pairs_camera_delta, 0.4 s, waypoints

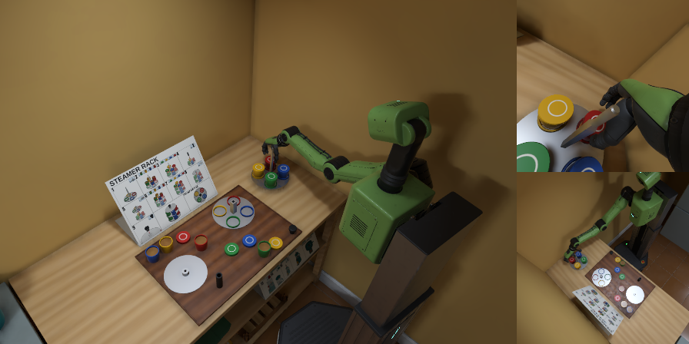R 60 -78 1794, -6 73 68, -57 -58 58, 63, tips 15 8 124, 24 86 125, 6 86 125, -10 40 66. Base. Camera 1259, 4 -73 -69

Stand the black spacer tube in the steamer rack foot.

position x=-35 y=-38 z=-23 rotation rx=-5.4 ry=+1.8 rz=+13.7 grip=-22 thumb thumb_x=+0 thumb_y=+13 thumb_z=+0 index index_x=+0 index_y=-11 index_z=+0 middle middle_x=+0 middle_y=-11 middle_z=+0 ring ring_x=+0 ring_y=+0 ring_z=+0 | base forward=+0 left=+0 turn_left=+0.0
